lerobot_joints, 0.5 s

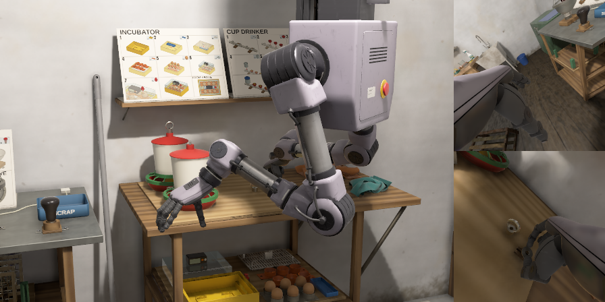R joints 4 29 82 13 -53 29, 494 -521 33, 0 0 -100, 89 -45 0, 11, tips 15 27 108, 22 61 110, 5 45 65, -12 42 58, -28 39 52. L joints -21 -7 139 147 83 -138, 349 226 125, 12 1 -99, -62 -78 -8, 96, tips 15 12 123, 26 -105 124, 5 -106 125, -16 -106 122, -40 -102 103. Torso joints 547. Base. Camera -566 1372 641, 54 -81 -21, -83 -56 0
{"right_j1.pos": 4.0, "right_j2.pos": 29.5, "right_j3.pos": 81.9, "right_j4.pos": 12.7, "right_j5.pos": -53.2, "right_j6.pos": 28.9, "right_grip.pos": 11, "right_thumb_x.pos": 15.5, "right_thumb_y.pos": 27.0, "right_thumb_z.pos": 108.5, "right_index_x.pos": 22.1, "right_index_y.pos": 60.8, "right_index_z.pos": 110.1, "right_middle_x.pos": 5.0, "right_middle_y.pos": 44.6, "right_middle_z.pos": 64.7, "right_ring_x.pos": -11.6, "right_ring_y.pos": 41.7, "right_ring_z.pos": 57.7, "right_little_x.pos": -27.6, "right_little_y.pos": 39.5, "right_little_z.pos": 52.4, "left_j1.pos": -21.3, "left_j2.pos": -7.3, "left_j3.pos": 138.5, "left_j4.pos": 146.9, "left_j5.pos": 82.8, "left_j6.pos": -137.7, "left_grip.pos": 100, "left_thumb_x.pos": 15.0, "left_thumb_y.pos": 12.0, "left_thumb_z.pos": 123.1, "left_index_x.pos": 25.9, "left_index_y.pos": -105.4, "left_index_z.pos": 124.4, "left_middle_x.pos": 5.0, "left_middle_y.pos": -106.2, "left_middle_z.pos": 125.3, "left_ring_x.pos": -16.1, "left_ring_y.pos": -106.4, "left_ring_z.pos": 121.7, "left_little_x.pos": -39.7, "left_little_y.pos": -102.0, "left_little_z.pos": 103.2, "t1.pos": 546.7, "forward.pos": 0.0, "left.pos": 0.0, "turn_left.pos": 0.0}

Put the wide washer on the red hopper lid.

{"right_j1.pos": 6.1, "right_j2.pos": 29.8, "right_j3.pos": 94.7, "right_j4.pos": 13.8, "right_j5.pos": -66.7, "right_j6.pos": 27.8, "right_grip.pos": 0, "right_thumb_x.pos": 16.0, "right_thumb_y.pos": 30.7, "right_thumb_z.pos": 106.9, "right_index_x.pos": 21.2, "right_index_y.pos": 56.2, "right_index_z.pos": 108.0, "right_middle_x.pos": 5.0, "right_middle_y.pos": 44.7, "right_middle_z.pos": 64.8, "right_ring_x.pos": -11.5, "right_ring_y.pos": 41.7, "right_ring_z.pos": 57.7, "right_little_x.pos": -27.2, "right_little_y.pos": 38.8, "right_little_z.pos": 53.1, "left_j1.pos": -21.2, "left_j2.pos": -7.0, "left_j3.pos": 138.5, "left_j4.pos": 147.0, "left_j5.pos": 83.0, "left_j6.pos": -137.6, "left_grip.pos": 100, "left_thumb_x.pos": 15.0, "left_thumb_y.pos": 11.9, "left_thumb_z.pos": 123.1, "left_index_x.pos": 25.9, "left_index_y.pos": -105.4, "left_index_z.pos": 124.4, "left_middle_x.pos": 5.0, "left_middle_y.pos": -106.2, "left_middle_z.pos": 125.3, "left_ring_x.pos": -16.1, "left_ring_y.pos": -106.4, "left_ring_z.pos": 121.7, "left_little_x.pos": -39.7, "left_little_y.pos": -102.0, "left_little_z.pos": 103.2, "t1.pos": 546.7, "forward.pos": 0.0, "left.pos": 0.1, "turn_left.pos": 0.0}
